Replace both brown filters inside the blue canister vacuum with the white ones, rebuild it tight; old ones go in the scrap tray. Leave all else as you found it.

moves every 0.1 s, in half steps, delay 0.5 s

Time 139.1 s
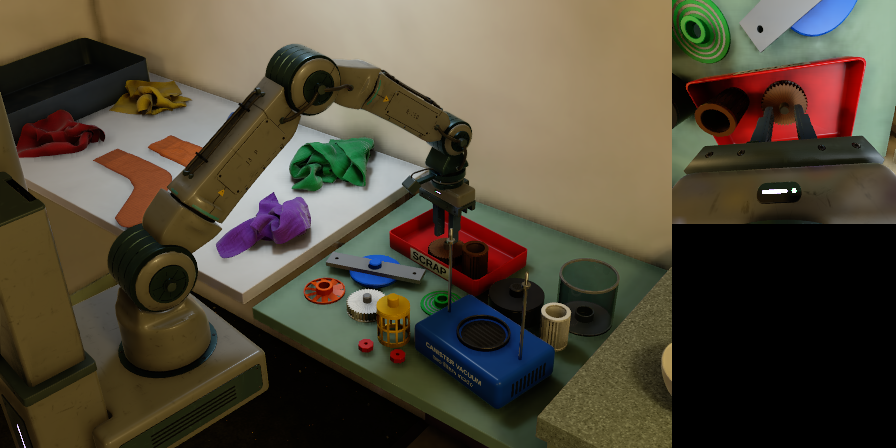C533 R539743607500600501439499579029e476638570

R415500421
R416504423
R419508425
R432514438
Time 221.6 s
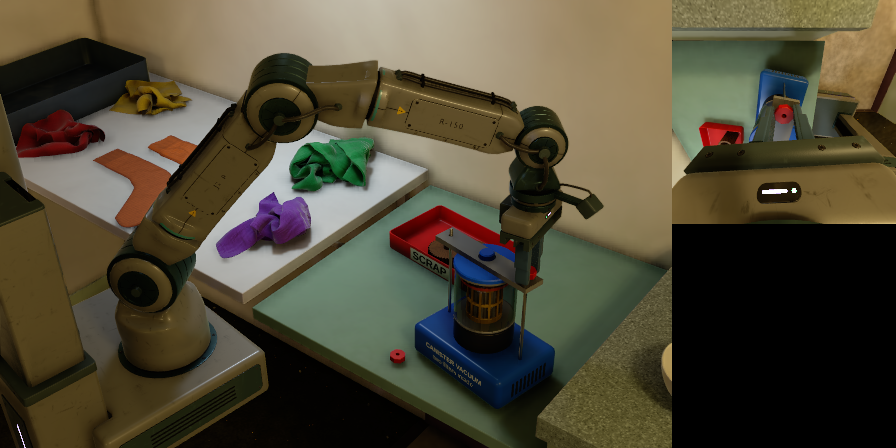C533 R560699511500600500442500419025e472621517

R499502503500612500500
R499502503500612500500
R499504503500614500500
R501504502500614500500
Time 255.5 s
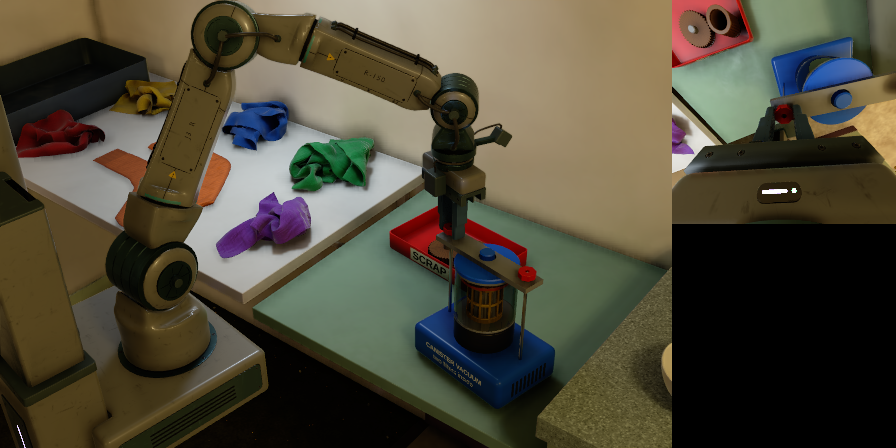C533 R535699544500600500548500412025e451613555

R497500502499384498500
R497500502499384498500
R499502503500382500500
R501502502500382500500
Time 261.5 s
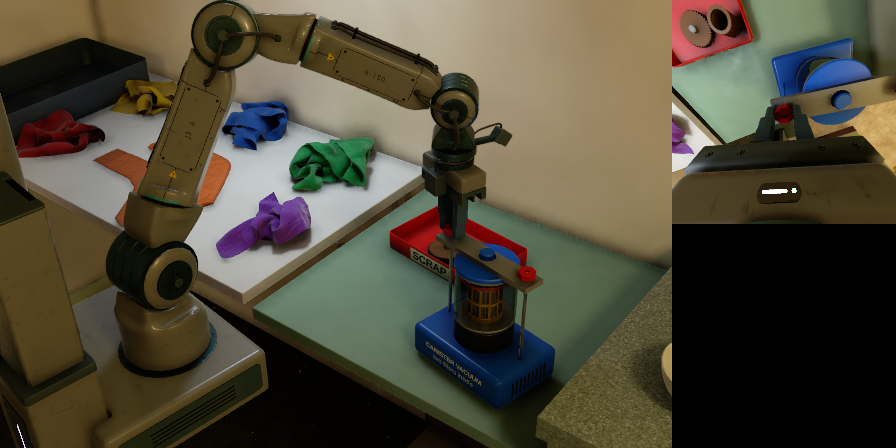C533 R535699544500600500548500412025e451613555

R498502501500388500500
R498502501500384500500
R497500502499382498500
R497500502499382498500
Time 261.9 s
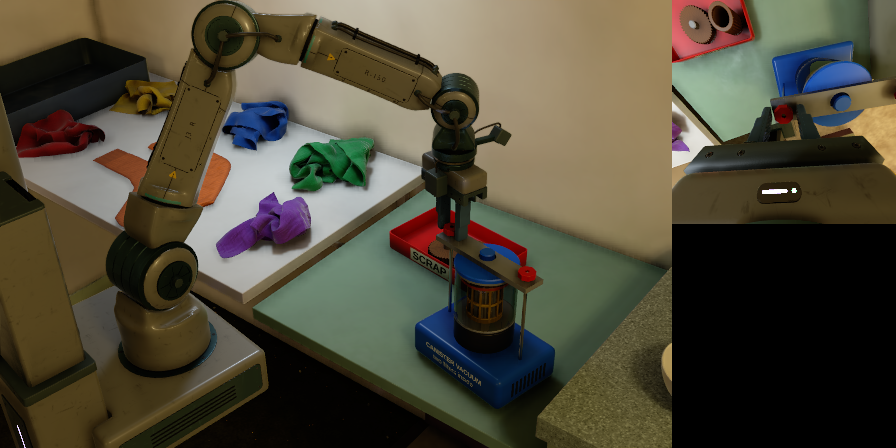C533 R535699544500600500552500415035e451613555

R497502502500382500500
R499502503500384500500
R500502500500384500500
R498500501498382501500
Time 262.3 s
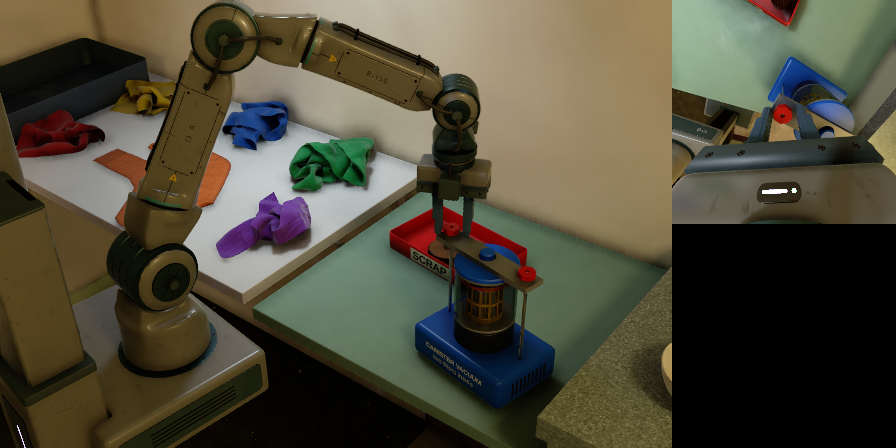C533 R535699544500600500598500480035e451611550

R498502501498382501500
R499502503500382500500
R498502501500384500500
R498500501500384500500
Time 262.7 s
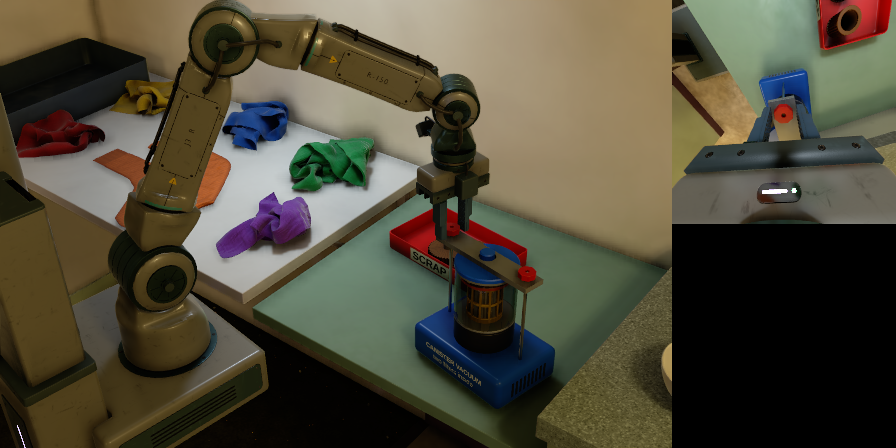C533 R535699544500600500581499559035e451610544

R497502502500382500500
R498502501500382500500
R498502501500382500500
R499500503499384498500
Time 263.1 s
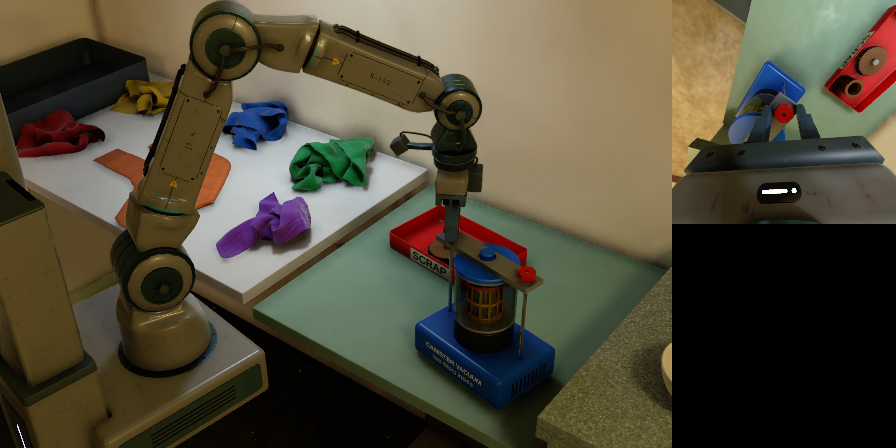C533 R535699544500600500520500598035e452609541

R497502502499384498500
R497502502498382501500
R498502501498382501500
R501502502500382500500
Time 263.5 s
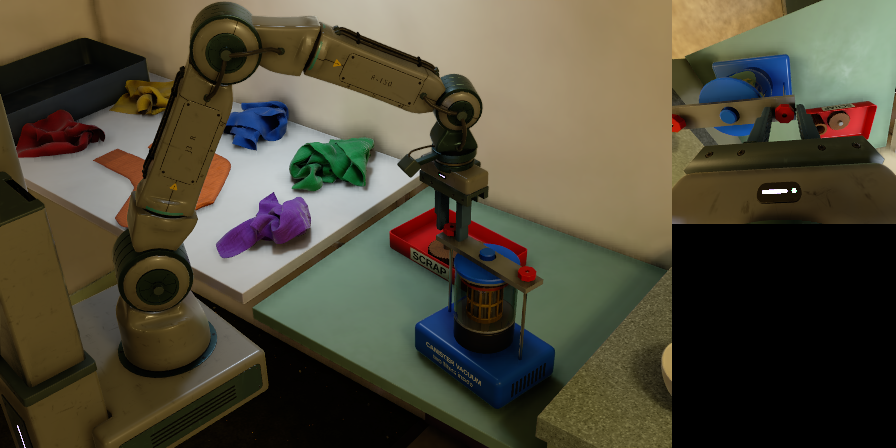C533 R535699544500600500432499574035e452609537

R498502501500384500500
R498502501500384500500
R498502501500382500500
R498502501500390500500
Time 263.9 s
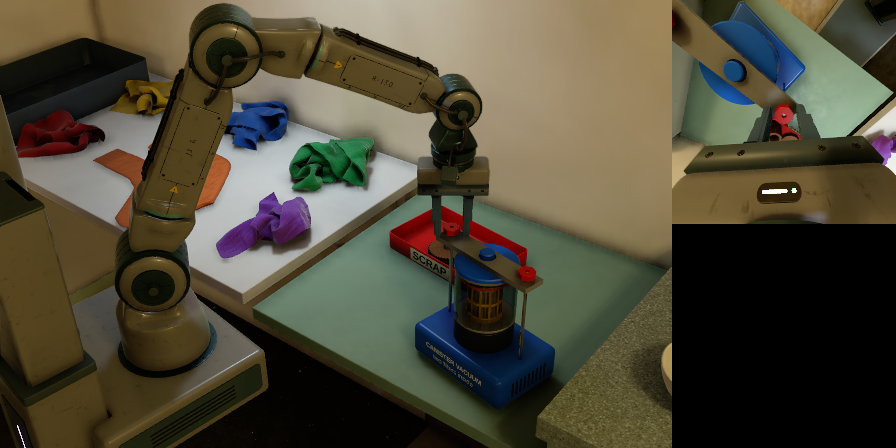C533 R535699544500600500400500499035e452609534

R498502501499426498500
R498502504500468500485
R498500504500496500500
R498500501500516500500
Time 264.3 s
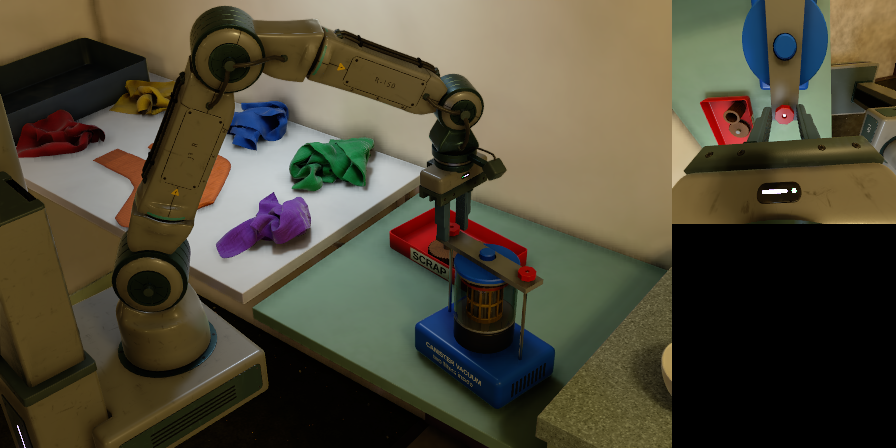C533 R535699544500600500433500425035e453609531

R498500501500556500500
R498502501500594500500
R498502501500614500500
R499502503500618500500
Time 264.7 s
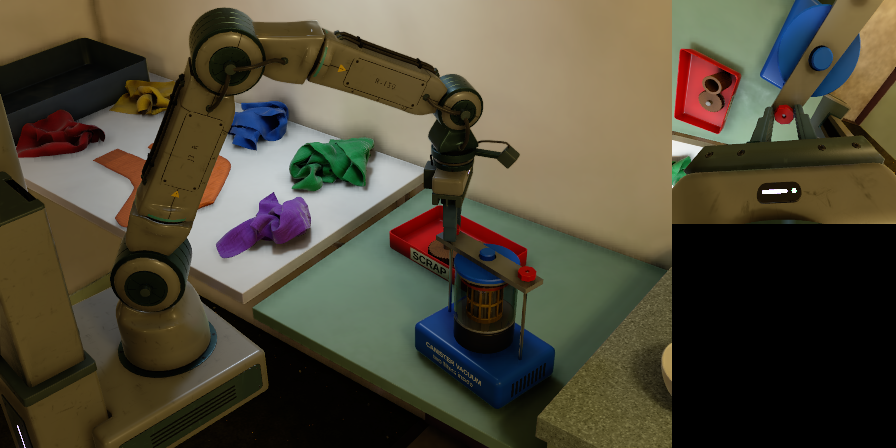C533 R535699544500600500472500404025e453609529

R499502503500618500500
R499502503500618500500
R499502503500616500500
R499502503500616500500
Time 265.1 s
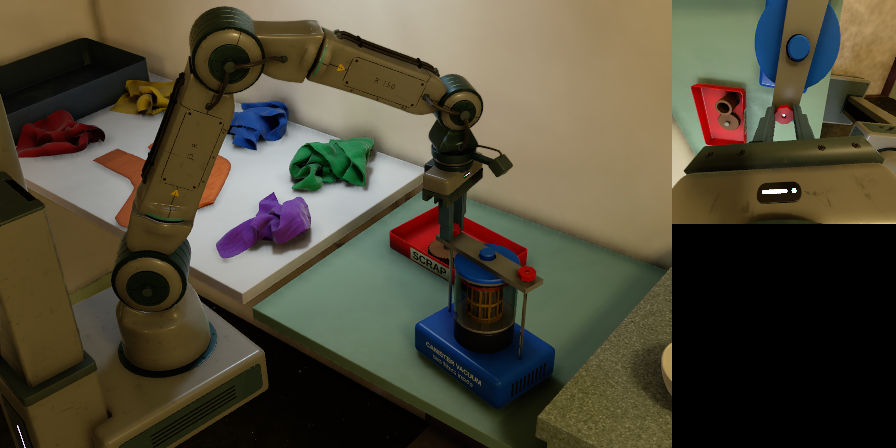C533 R535700544500600500432500427025e453609530

R501502502500618500500
R501502502500618500500
R501502502500618500500
R501502502500618500500
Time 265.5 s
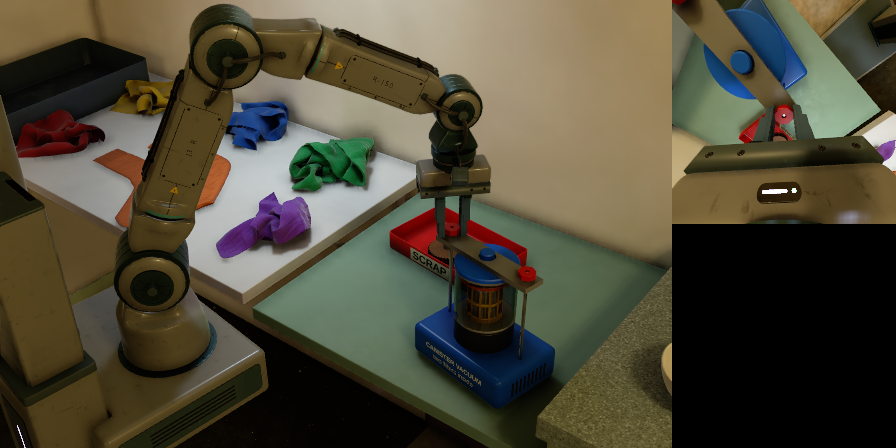C533 R535700544500600500400500491025e452609533

R501502502500618500500
R501502502500618500500
R501502502499618498500
R501502502499616498500
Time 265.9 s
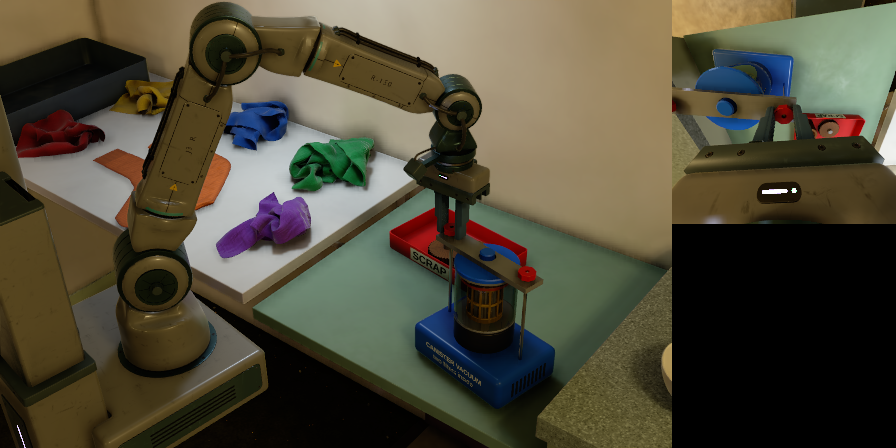C533 R535700544500600500434500575025e452609536

R501502502499616498500
R501502502499618498500
R501502502500618500500
R500502500500618500500
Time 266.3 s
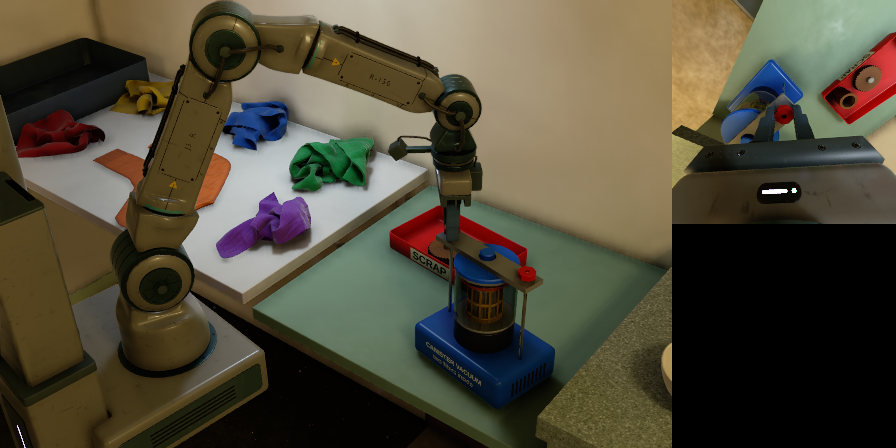C533 R535700544499600500512500599025e452609540

R500502500499618498500
R500502500499618498500
R500502500500618500500
R500502500500618500500e510514532
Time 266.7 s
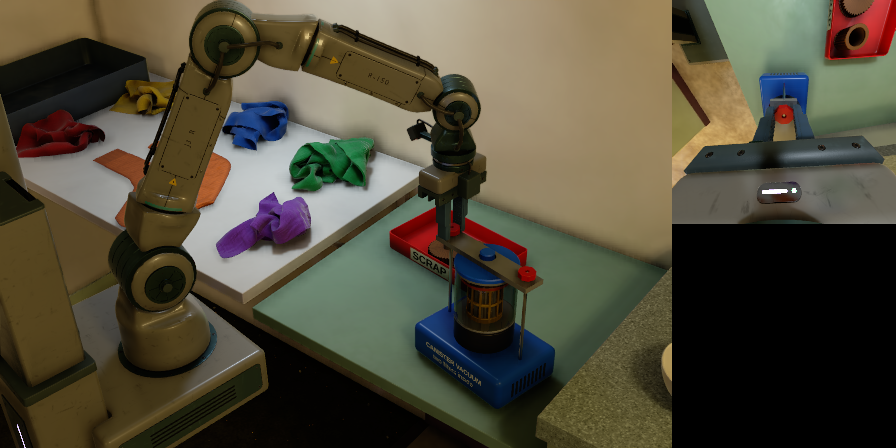C533 R535700544500600500582500558025e451610543

R500502500500618500500
R498502501500610500500
R498502501500570500500
R498502501500528500500
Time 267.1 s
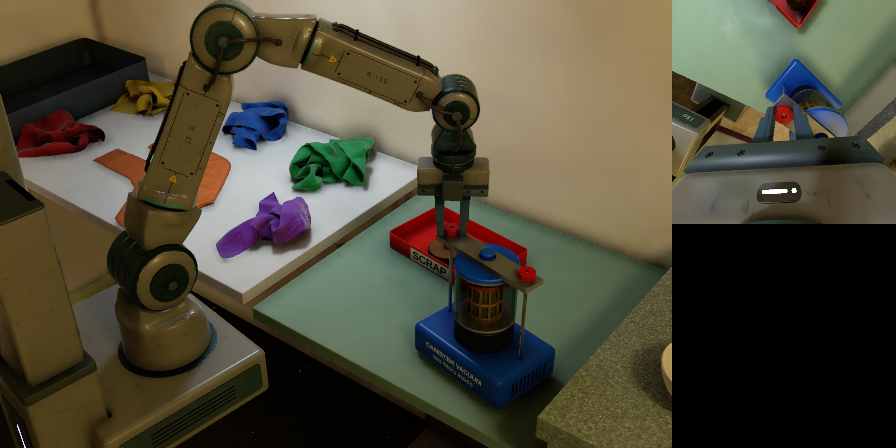C533 R535700544500600500597500478025e451611548

hold
hold
R498502501500496500510
R498502501500486500500
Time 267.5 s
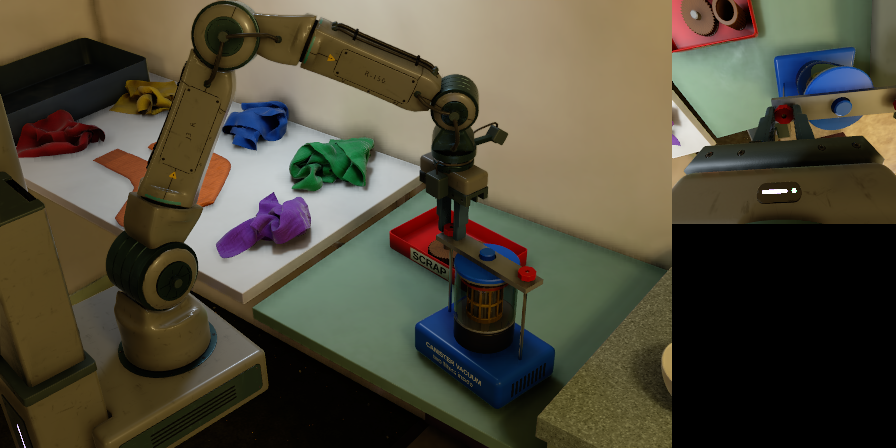C533 R535700544500600500553500415025e451612554

R498502501500452500500
R498502501500416500500
R498500501500396500500
R499500503499394498500
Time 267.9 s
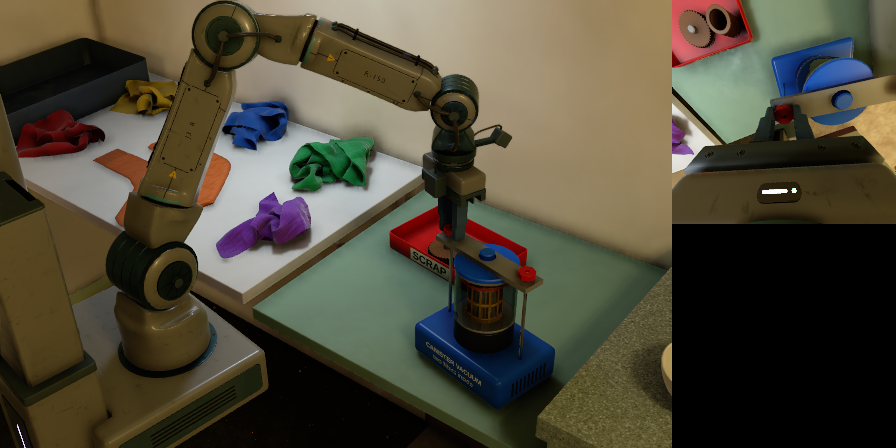C533 R535700544500600500548500412026e451613555

R498500504499394498500
R497500502500392500500
R498502501500392500500
R498500501500392500500
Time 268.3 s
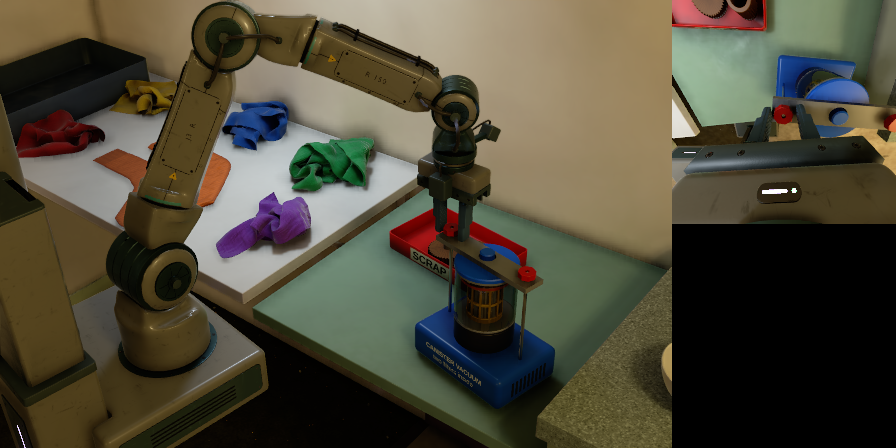C533 R535700544500600500579500439035e451612553

R498500504500394500500
R498500501498394501500
R498502501498392501500
R498502501500398500500
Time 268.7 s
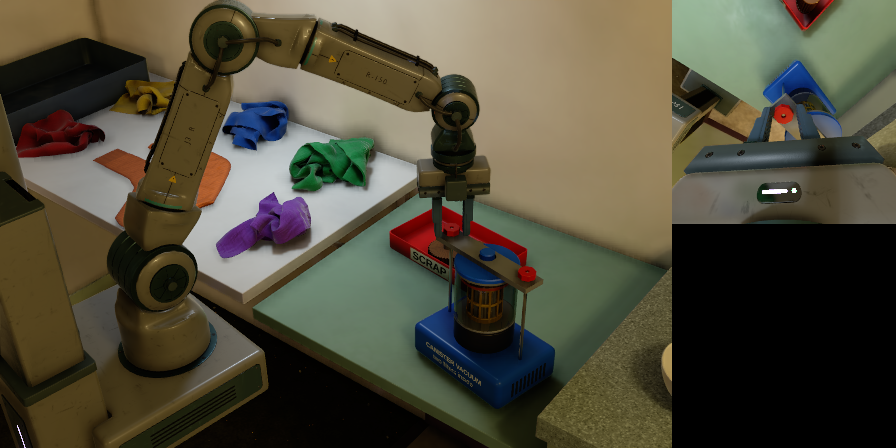C533 R535700544500600500599500511035e451611547

R497500502500432500500
R498500501500470500500
hold
hold
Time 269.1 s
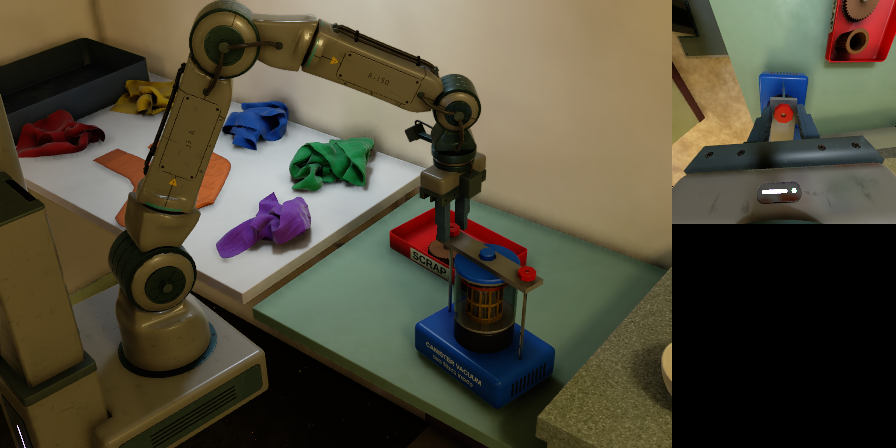C533 R535699544500600500564500577035e451610543

hold
R498502504500500500485
hold
hold
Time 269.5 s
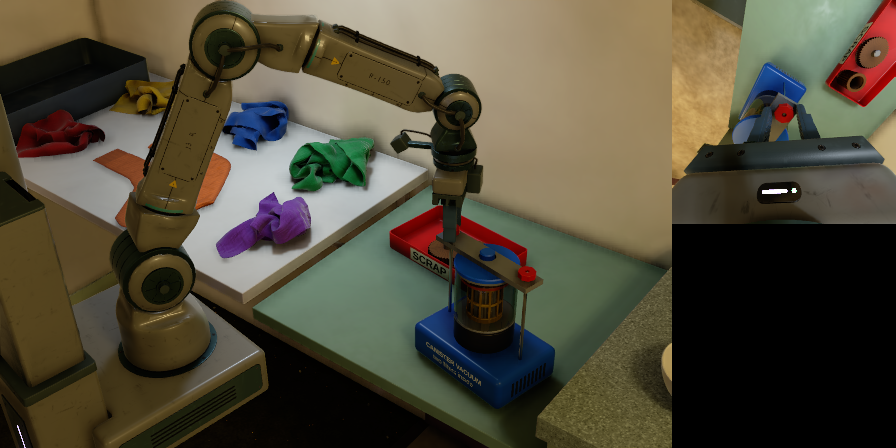C533 R535699544500600500528500596035e451609541

hold
R497502502500514500500
R498502501500538500500
R497502502500558500500
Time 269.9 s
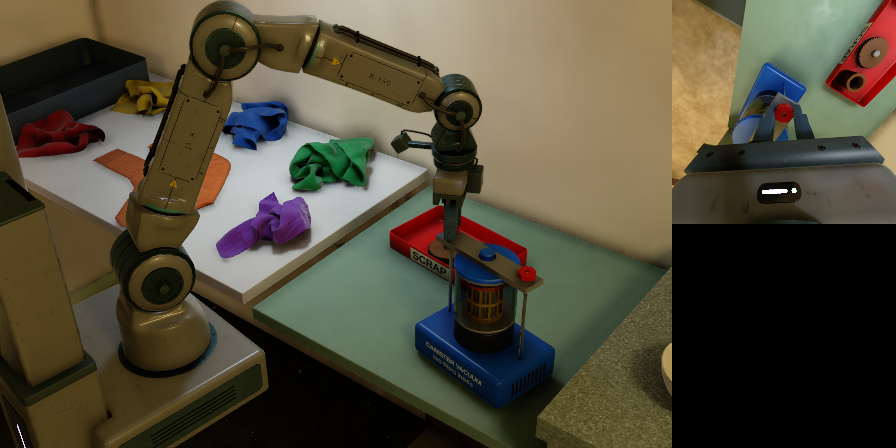C533 R535699544500600500528500596025e451610541

R497502502500566500500
R498502504500566500500
R498502504500566500500
R498502504500566500500
R499502503500566500500
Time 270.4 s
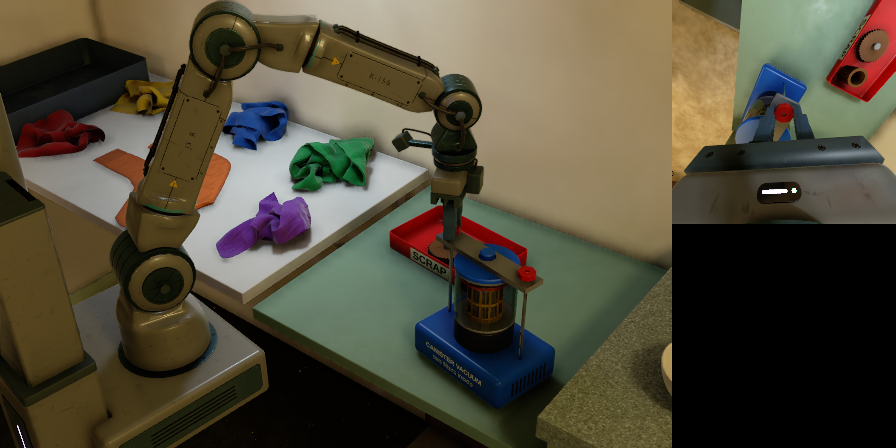C533 R535699544500600500539500592025e451610541

R499502503500566500500
R499502503500566500500
R499502503500564500500
R499502503500564500500
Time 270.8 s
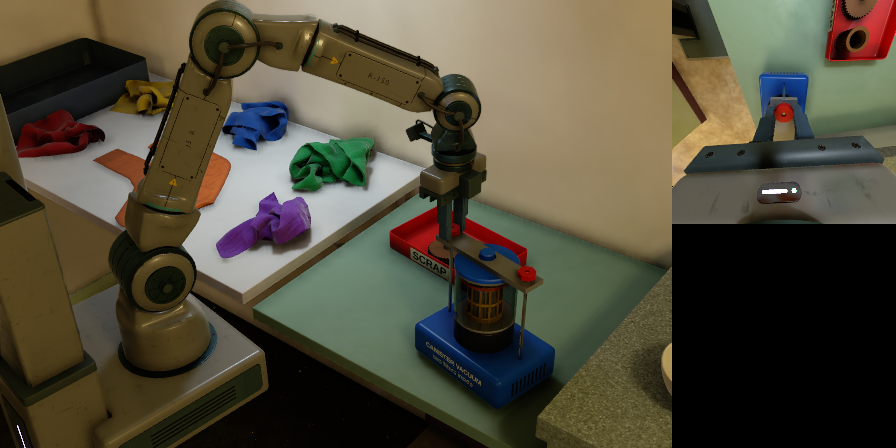C533 R535699544500600500577500564025e451610544

R499502503500566500500
R500502504500568500500
R500502504500568500500
R500502504500568500500
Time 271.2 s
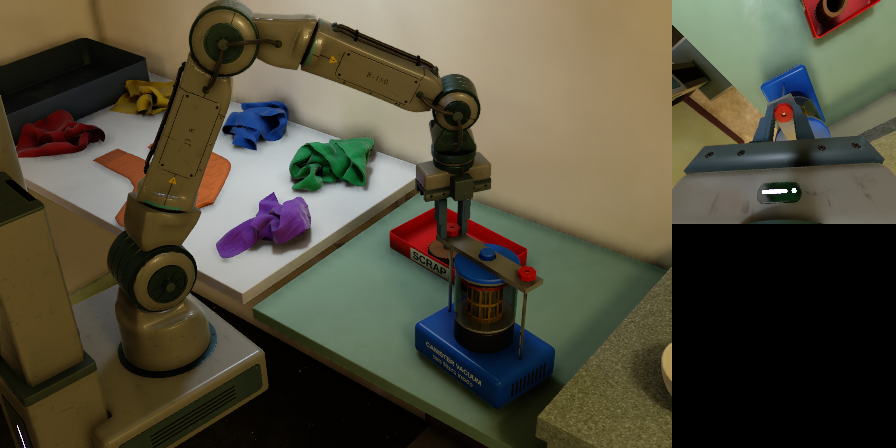C533 R535699544500600500597500522025e451610546

R500502504500558500500
R499502503500476500500
hold
R498502501
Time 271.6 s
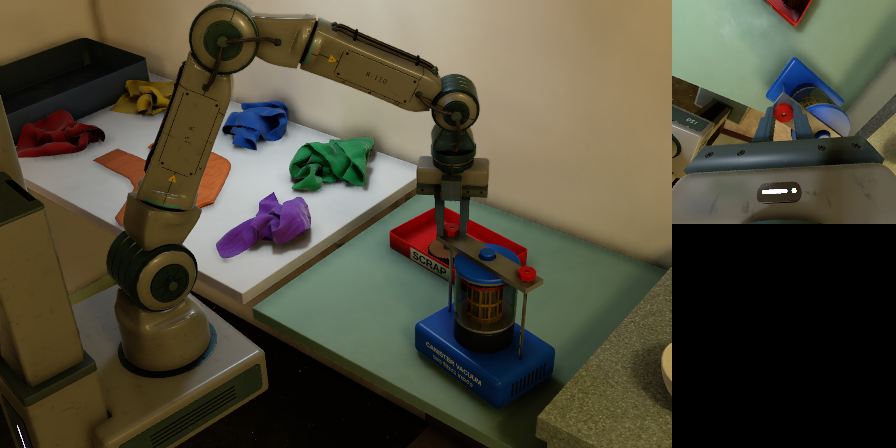C533 R535699544500600500597500477025e451611549

hold
hold
R498502501500498500512
hold
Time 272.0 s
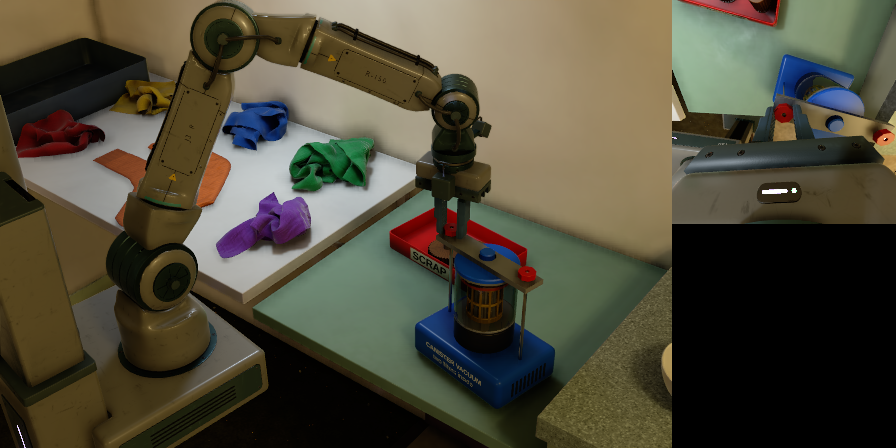C533 R535699544500600500589500454025e451611550

hold
hold
hold
hold
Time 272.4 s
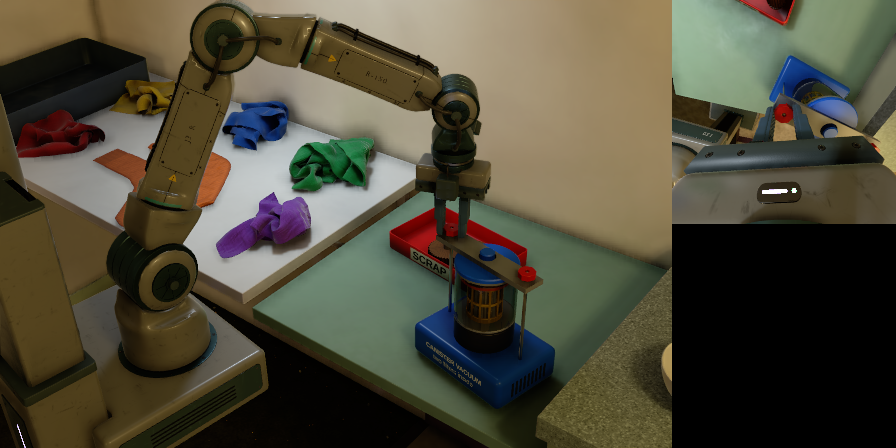C533 R535699544500600500593500464028e451611549

R498492501
R498480501
R497464502
R496450500
R490436495
R482430485499500498500
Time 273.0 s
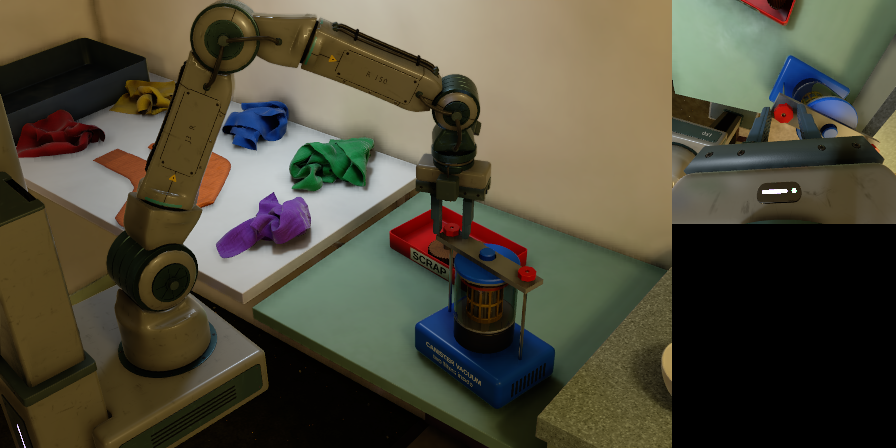C533 R535699544499600500593501464037e451611549

R478434483
R477444486
R486462492
R491476496
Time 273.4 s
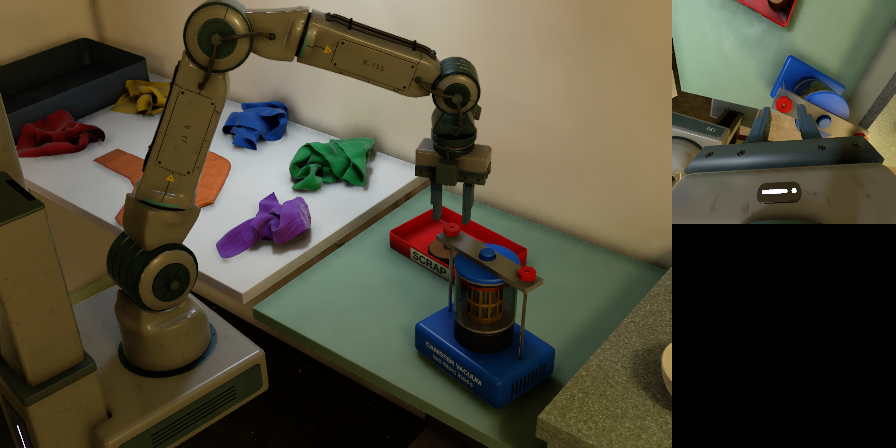C533 R535691544500600500593500464037e449610548

hold
hold
R498502501
hold
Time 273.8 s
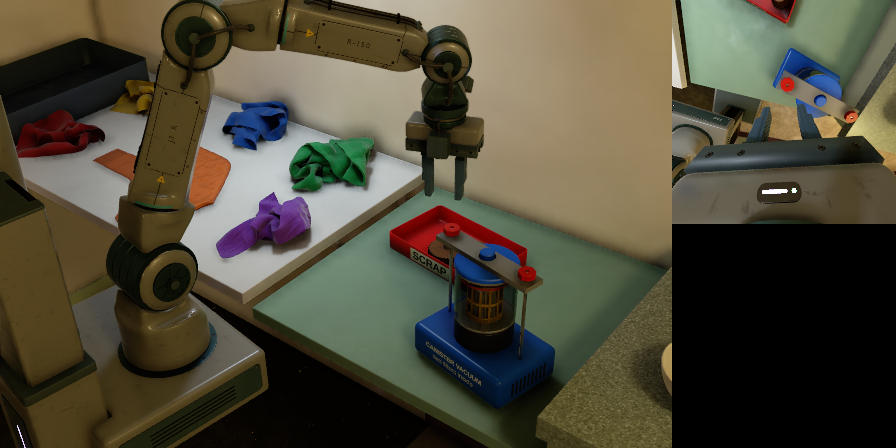C533 R531678540501600500593499464037e442607543

hold
hold
hold
hold
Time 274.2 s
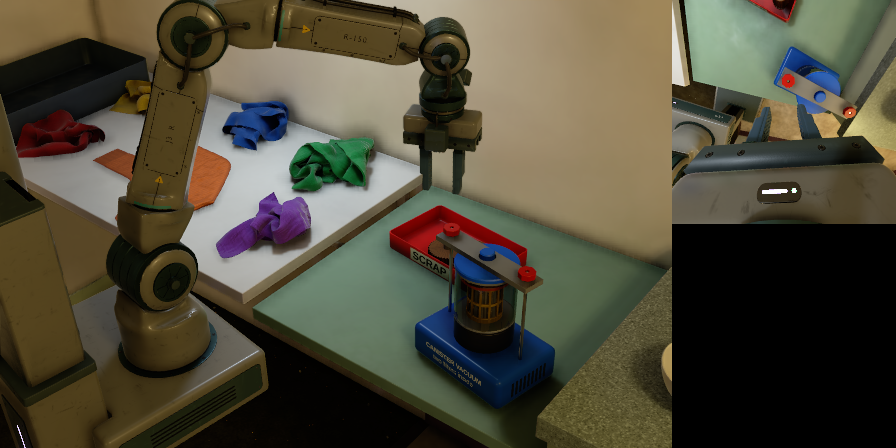C533 R530676540500600500593500465037e441606542

hold
hold
hold
hold
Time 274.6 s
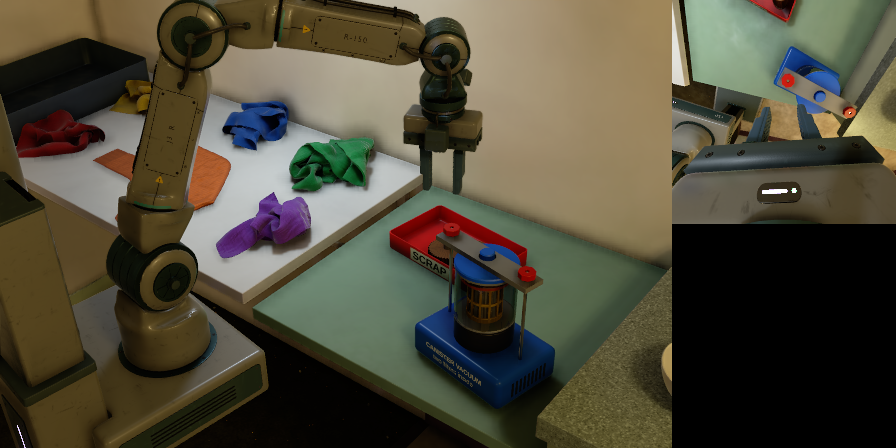C533 R530676540500600500593500465037e441606542

hold
hold
hold
hold
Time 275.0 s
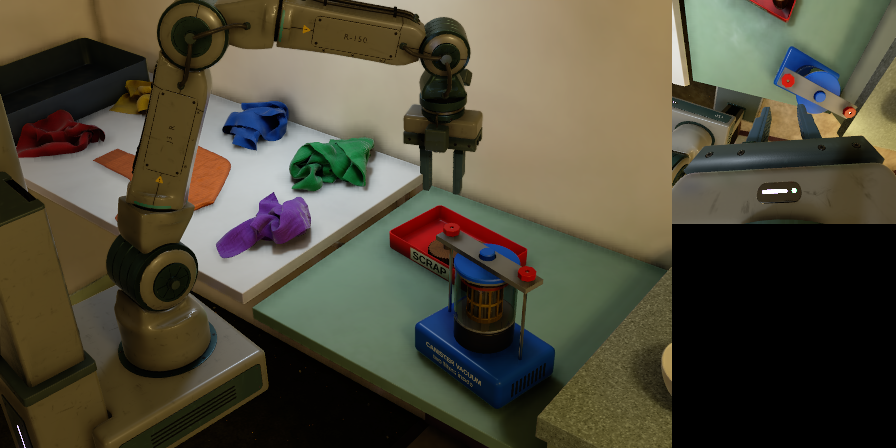C533 R530676540500600500593500465037e441606542

done
